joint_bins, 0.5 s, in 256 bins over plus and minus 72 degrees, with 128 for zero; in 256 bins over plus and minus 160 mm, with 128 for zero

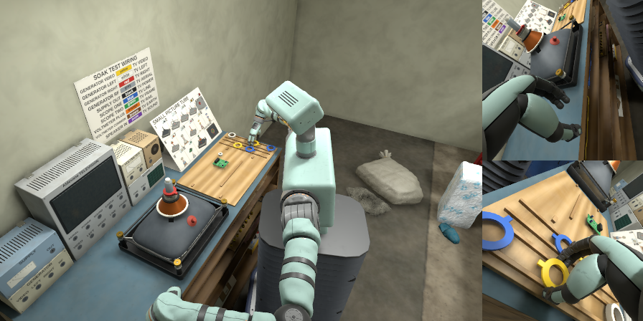R joints -8 58 31 72 134 -117 -55, 285 -590 805, 0 0 -100, 45 89 0, 43, tips 13 11 104, 20 67 106, 5 67 105. L joints -8 89 16 95 151 -90 -44, 378 464 953, -1 0 -100, -37 93 0, 36, tips 13 -15 104, 20 -63 106, 6 -64 105. Torso joints 223. Base. Camera 133 874 1868, 12 -77 -63, -99 -16 0

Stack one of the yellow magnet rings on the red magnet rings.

124 134 130 133 135 127 134 86 128 129 128 128 127 128 128 127 128 128 128 128 128 128 128 128 114 128 128 128 128 128 128 128 128 128 128 128 128 128
